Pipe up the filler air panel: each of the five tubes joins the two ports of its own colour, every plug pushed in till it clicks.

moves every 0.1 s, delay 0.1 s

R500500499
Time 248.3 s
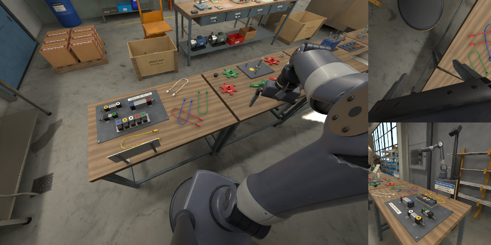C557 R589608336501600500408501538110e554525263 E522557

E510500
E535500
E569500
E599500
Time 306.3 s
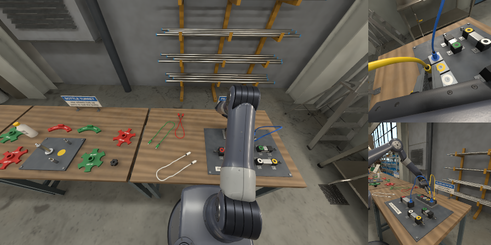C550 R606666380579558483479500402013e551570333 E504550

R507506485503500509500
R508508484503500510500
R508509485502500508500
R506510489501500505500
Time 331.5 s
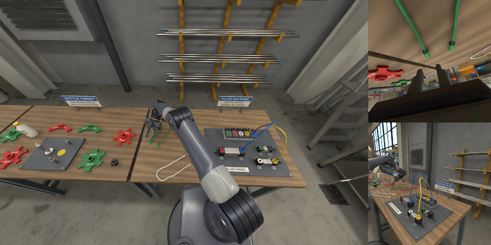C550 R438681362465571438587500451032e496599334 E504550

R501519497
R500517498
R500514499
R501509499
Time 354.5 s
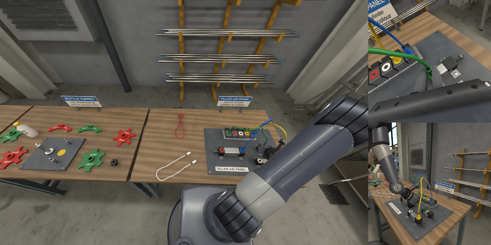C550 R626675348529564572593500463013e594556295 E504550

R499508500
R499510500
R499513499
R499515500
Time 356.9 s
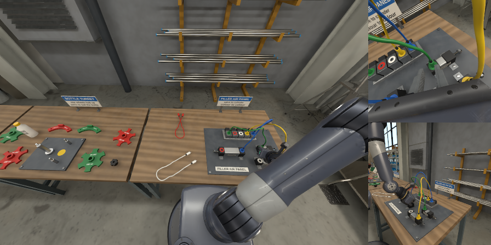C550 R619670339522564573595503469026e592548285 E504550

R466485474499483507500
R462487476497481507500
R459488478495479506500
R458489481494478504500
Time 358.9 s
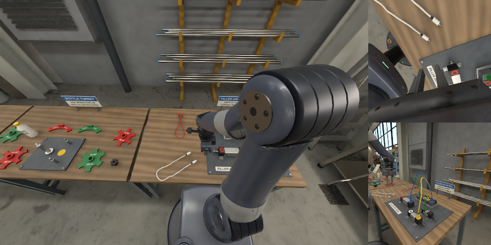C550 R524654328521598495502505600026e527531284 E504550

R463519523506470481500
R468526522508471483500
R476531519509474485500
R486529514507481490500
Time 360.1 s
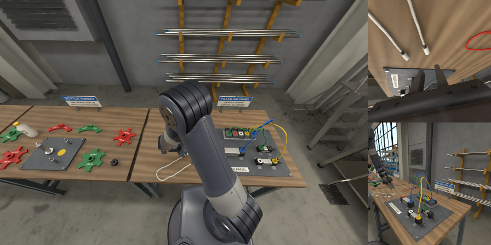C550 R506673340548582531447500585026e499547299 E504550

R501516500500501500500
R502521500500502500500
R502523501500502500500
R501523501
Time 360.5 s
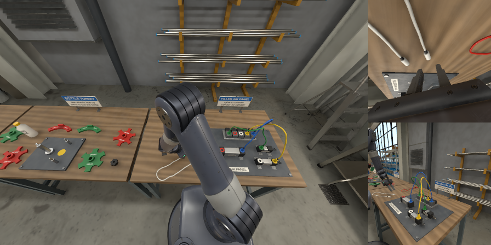C550 R506680341549582529448500586032e495554305 E504550

R501519500
R501515499
R501512499
R501508500
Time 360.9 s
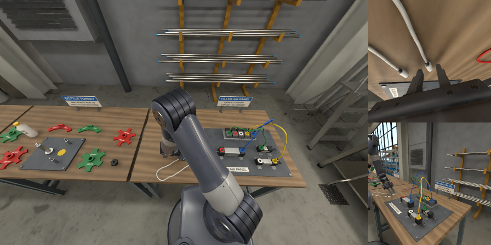C550 R506689341549582529449500586032e491560309 E504550

R501504500
hold
hold
R501501499500500500468
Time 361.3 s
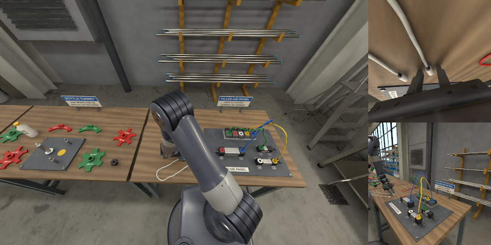C550 R506690341549582530449500586032e491560309 E504550

hold
hold
hold
R502501498
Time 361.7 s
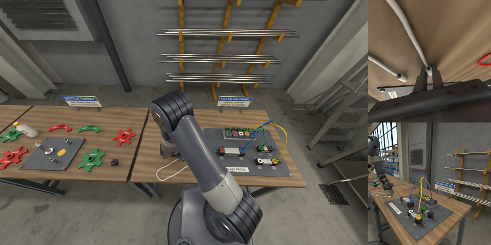C550 R506690341549582530449499586013e491560309 E504550

hold
R502497499
R502489499
R504476496497503500500
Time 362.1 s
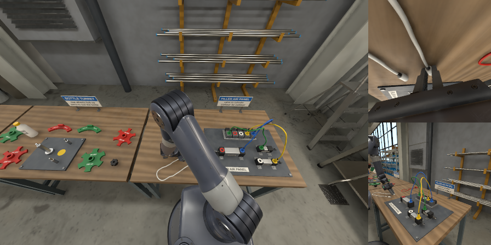C550 R506688341549582530449500586013e492559308 E504550

R508463490494508501500
R514456483491513504500
R520454476488519506500
R523455472487523509500
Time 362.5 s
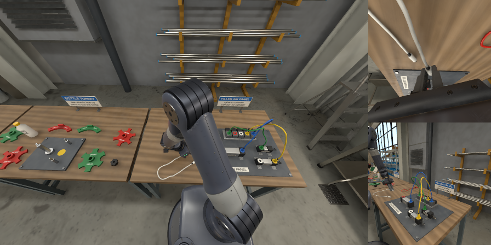C550 R512670334548587510465509593013e506544300 E504550

R523457471487524512500
R526460470489525515500
R529463472492526517500
R532467474495527519500
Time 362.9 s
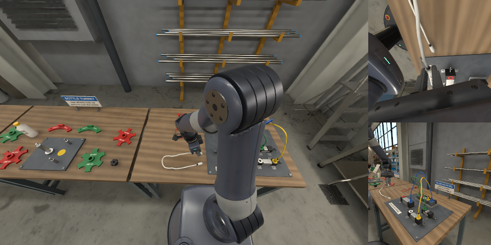C550 R523653322526595481498520598013e528531285 E504550

R536472477498527520500
R539480481500527520500
R540489487503525519500
R542496492505524517500
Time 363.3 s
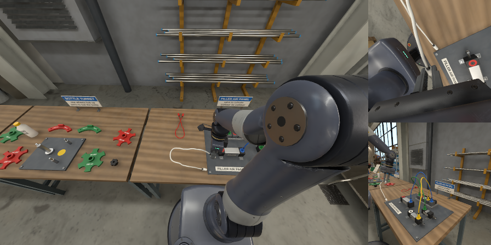C550 R539644314486597478530525592013e540526269 E504550

R544502495507525516500
R546507498509525516500
R548512501512525515500
R549515504514526514500
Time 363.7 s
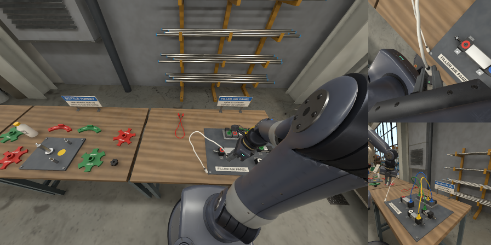C550 R558646313458591503557524579013e550527270 E504550

R550517505516526513500
R552518506517525510500
R554520506518525507500
R554521506518525504500
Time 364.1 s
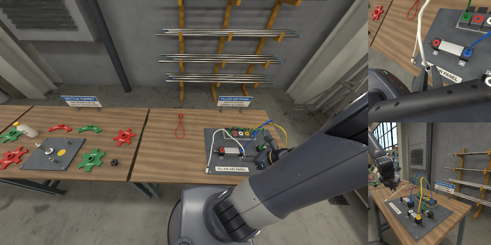C550 R581653315452576544580517558013e574534273 E504550

R555522505518524501500
R553523504517522498500
R547525503514520496500
R536526502510515496500
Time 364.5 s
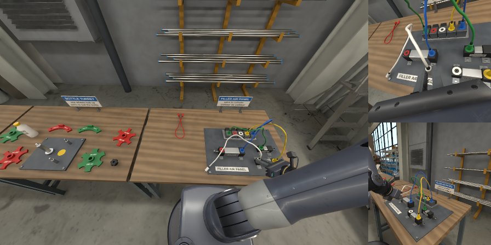C550 R604663317473561574595504531013e595546268 E504550

R520523502506508497500
R508517501502504499500
R502509501
R499503500500500500500
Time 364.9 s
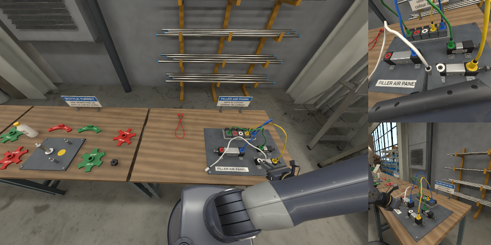C550 R610670318481558580597500523013e603553268 E504550

hold
hold
hold
hold
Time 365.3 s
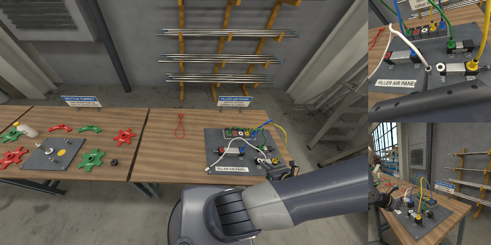C550 R609670318481558580597500523013e604554268 E504550

hold
hold
R503500505
R506502509
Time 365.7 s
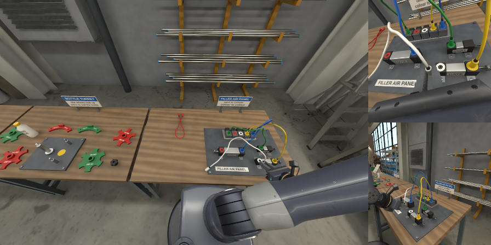C550 R610670319481558580597500523013e604554268 E504550

R508504513501500500500
R510505515
R508507513
R506508509
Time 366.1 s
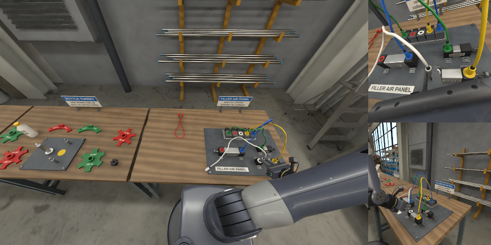C550 R614673324481557580597500523013e606558272 E504550

R503507504
R501506501
R499506500
R499508500
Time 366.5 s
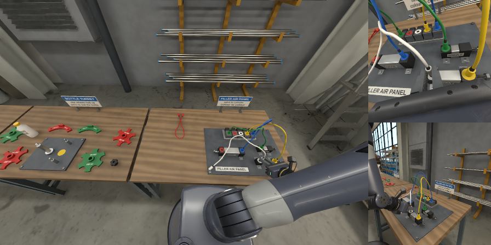C550 R615676325481557580597500523013e608560274 E504550

R499510500
R499512500
R499514500
R499515500
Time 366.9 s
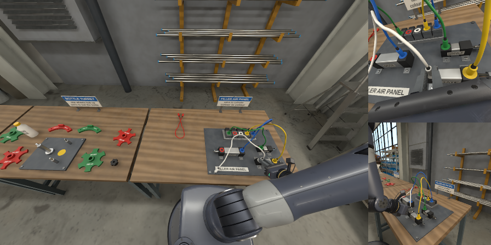C550 R615678326481555582597500523013e611564274 E504550

R499514500
R499513500
R499508500
R499504500
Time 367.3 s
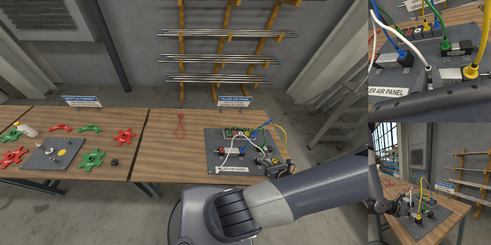C550 R615679326481554582597500523013e612564274 E504550

R499501500
R499499500
hold
hold
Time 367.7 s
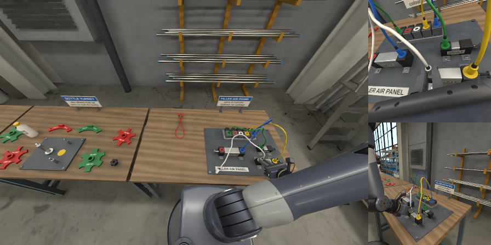C550 R615679325481557580597500523013e610563274 E504550

R499499500500500500513
hold
hold
hold
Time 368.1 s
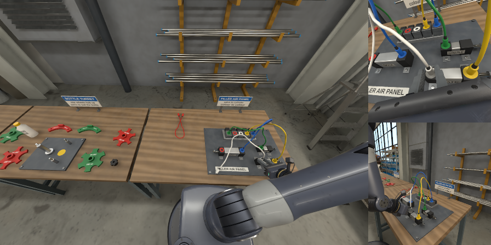C550 R615678326481557580597500523026e610563274 E504550

R501496496
R502490490
R501484484500496496500
R499479480501489490500
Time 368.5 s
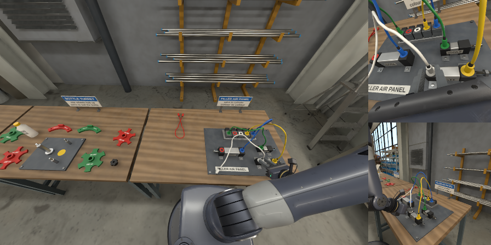C550 R615675321481557580597498525026e608559271 E504550

R494477480502482484500
R490479484502476479500
R486482488503472476500
R484484490503471476500
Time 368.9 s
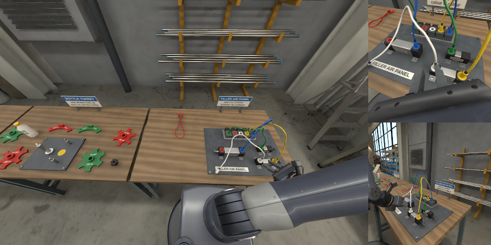C550 R611665314473562574578469555026e600550266 E504550

R482485492504472477500
R481486494505471477500
R481487495505470478500
R481488496505470478500
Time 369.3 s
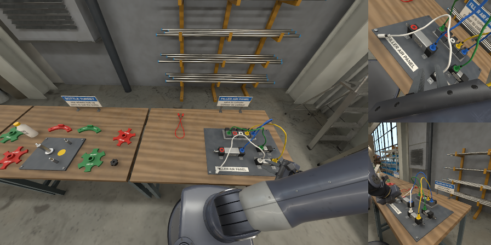C550 R604659311465568564532445577026e591542267 E504550

R482489496505470479500
R481490497505469480500
R481492498506468481500
R481493499506468482500
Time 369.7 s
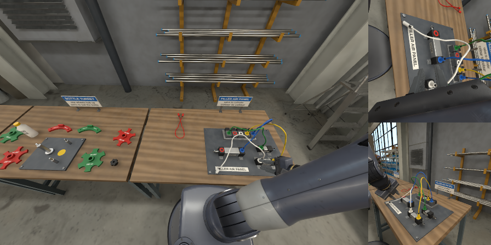C550 R596655310460575552476437574026e581537268 E504550

R480494499506468483500
R480495499506468484500
R480496499507466484500
R480498499507466486500
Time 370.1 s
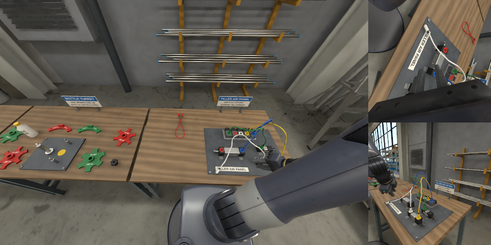C550 R587653309457582538430443543026e572533270 E504550

R480499500506466487500
R480500500506465488500
R480501500506465489500
R481502500506465490500
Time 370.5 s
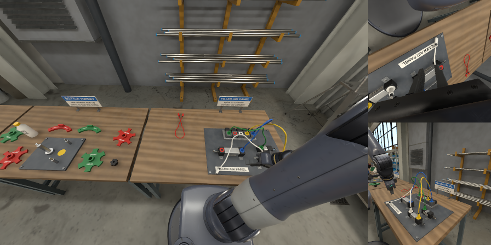C550 R578653309457587523410457495026e565531272 E504550

R480502499506464491500
R480503499505464493500
R481504500505463494500
R481505500505463495500
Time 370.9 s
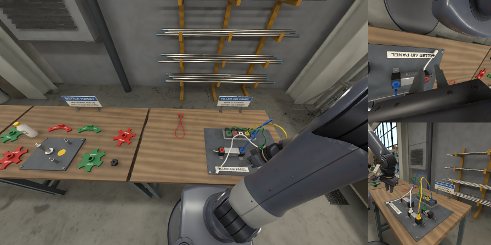C550 R570654309459591506424469443026e560530275 E504550

R481506499504464496500
R481506499504464497500
R481507500504463498500
R481507500503462499500
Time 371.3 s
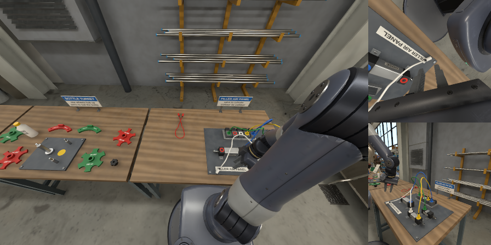C550 R561657309465593490465477409026e557530280 E504550

R481508500502462500500
R481509500502464500500
R481511500502463501500
R481512500501463502500
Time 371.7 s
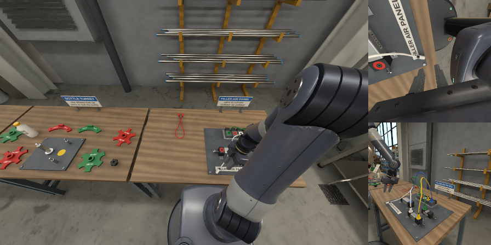C550 R553662309475594475521480404026e553532288 E504550

R483513500500465502500
R485514500500469502500
R488514500500477502500
R493514501500487502500
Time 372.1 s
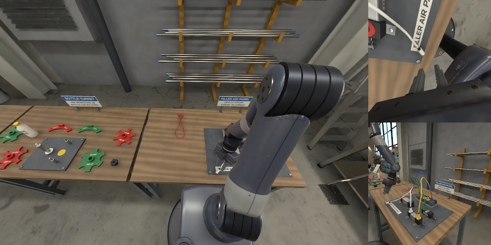C550 R546668309487593465562481424026e548536297 E504550

R496511500500494501500
R498505500
hold
hold
